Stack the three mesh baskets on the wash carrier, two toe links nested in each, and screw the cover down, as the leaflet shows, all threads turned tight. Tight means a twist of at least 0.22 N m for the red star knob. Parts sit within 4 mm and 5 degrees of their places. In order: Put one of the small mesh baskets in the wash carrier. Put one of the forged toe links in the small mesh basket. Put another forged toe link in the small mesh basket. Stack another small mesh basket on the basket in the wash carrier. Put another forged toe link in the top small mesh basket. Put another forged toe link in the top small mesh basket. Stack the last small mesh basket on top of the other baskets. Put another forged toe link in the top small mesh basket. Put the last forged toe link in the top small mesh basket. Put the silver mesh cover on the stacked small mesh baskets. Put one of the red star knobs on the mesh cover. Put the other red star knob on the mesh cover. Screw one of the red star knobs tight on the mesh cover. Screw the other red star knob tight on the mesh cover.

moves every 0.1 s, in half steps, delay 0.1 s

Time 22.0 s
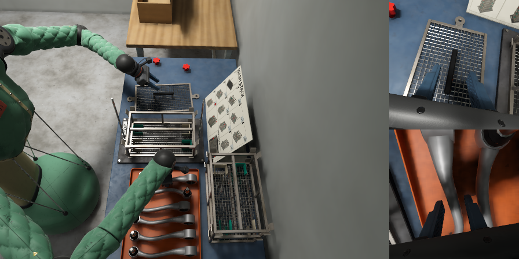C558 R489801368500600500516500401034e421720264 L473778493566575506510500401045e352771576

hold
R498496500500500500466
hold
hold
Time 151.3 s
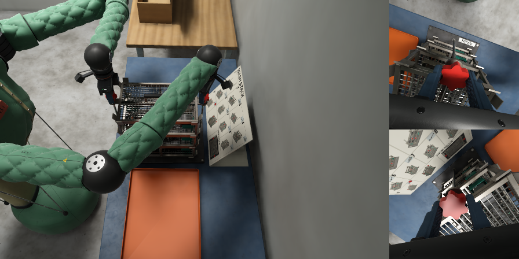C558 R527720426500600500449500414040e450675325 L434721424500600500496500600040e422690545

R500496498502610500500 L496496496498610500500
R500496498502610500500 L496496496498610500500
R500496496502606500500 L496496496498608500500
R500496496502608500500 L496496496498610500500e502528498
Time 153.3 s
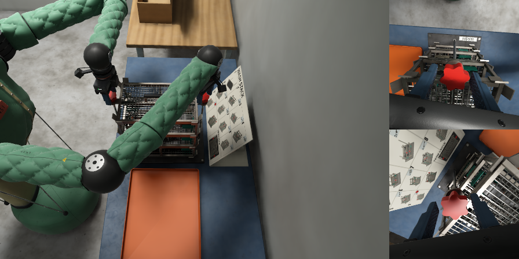C558 R527720426500600501443501418054e450674325 L434721423500600500504500600054e421685546

R498496498500392500500 L498496498498392500500e494482502
R498496498500394500500 L498496498500394502500
R498498498500392498500 L498496498500392502500
R498498498500392498500 L498498498500392500500e494482504
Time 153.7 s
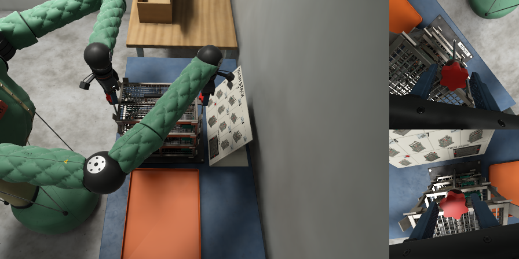C558 R527720426500600501530501405054e450677325 L434720423500600499424500564054e419679547

R498496498500392500500 L498498498500392500500
R496496498500394500500 L498496498500392500500
R498496498500392498500 L498496498500390500500e494480504
R498498498500394498500 L498496498500394500500
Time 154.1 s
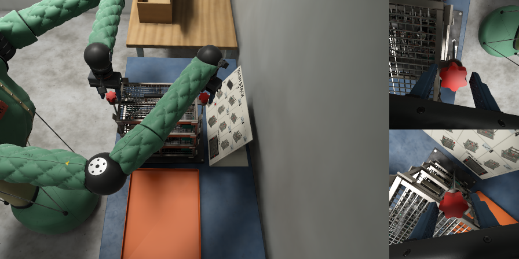C558 R527720426500600500585500447054e450679325 L434720423500600499400500499054e418674547

R498496498500392500500 L496496498500392500500
R498496498500392500500 L498498498500392500500e494480502
R498496500500390500500 L498496498500390500500
R496498498500392500500 L498496498500392500500e500496500
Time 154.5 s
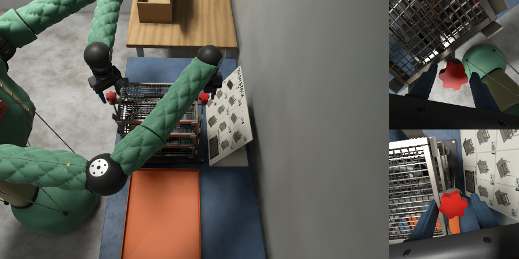C558 R527720426500600500597500524054e451680325 L434720423500600499432500427054e416668547

R496498498500396500500 L498498498500396500500
R498496498502396498500 L498498498498396500500
R498496500502394498500 L498496498500394500500
R498496498500394500500 L496496498500392502500
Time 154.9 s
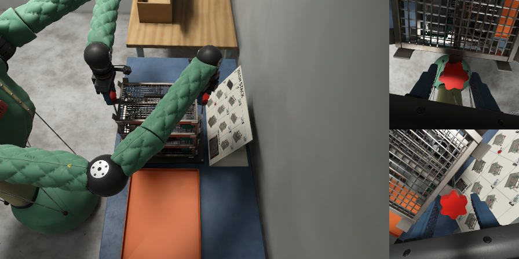C558 R527720426500600501552499586054e451681325 L434720424500600499503499400054e415664548

R498498498498392500500 L498496496500392502500e494474496
R498498498500412500500 L498498498500412500500
R496498498500456500500 L498496498500456500500
R498496498500488500500 L498498498500488500500
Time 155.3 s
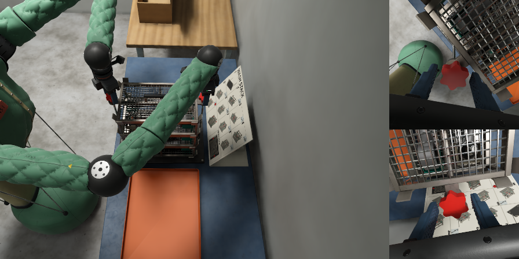C558 R527720426500600501485499599054e451683326 L434720423500600499566499425054e413658547

hold
hold
R496498498500502498460 L498496498500502500460
R496496498500510498460 L498496498500510500460
